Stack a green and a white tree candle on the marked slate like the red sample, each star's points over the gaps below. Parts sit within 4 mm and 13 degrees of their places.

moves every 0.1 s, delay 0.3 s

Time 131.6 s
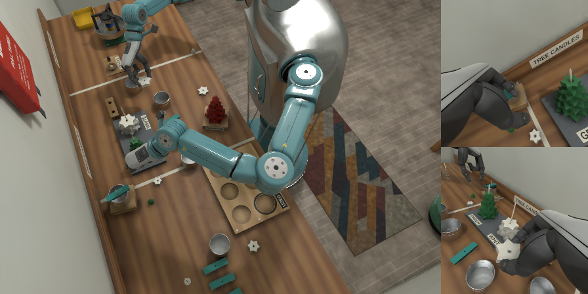C561 R429715438534589470432501426021t515521624i515571625m507545563e465688534 L441717352488597521587501549023t516479624i516427626m506457574e536676326

R472483467500517501500 L514515475501482500500
R479487475500513501500 L513515476501482500500
R487493485500508500500 L513515476500481500500
R494497494500504500500 L513514477500481500500
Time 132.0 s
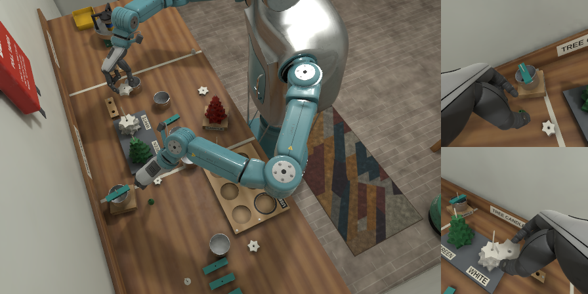C561 R416706421524589461415501448021t515521624i515571625m507545563e461680518 L447723342482597517571501571023t516479624i516427626m506457574e541678325

L512513480500484500500
R500501500500500501500 L509509484500489500500
L505506491500493500500
L502503496
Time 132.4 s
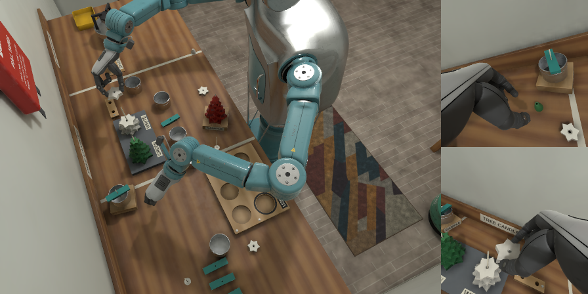C561 R411703416520589459410501457021t515521624i515571625m507545563e460676508 L452730332478597512549500587023t516479624i516427626m506457574e545680324

hold
hold
R503502496 L492503504t500499500i500501499
R505504491500501500500 L484507509e483502505
